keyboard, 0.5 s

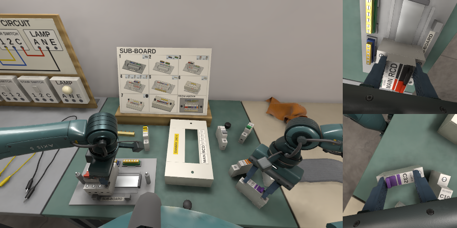R 254 472 193, -21 96 -18, -65 0 76, 46. L -201 463 231, -23 97 1, 1 1 -100, 47. Base. Head -7 43. Camera 541, 0 68 73, 100 0 0

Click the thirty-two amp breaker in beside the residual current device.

R> x9 L> a2 r13 w1 z13
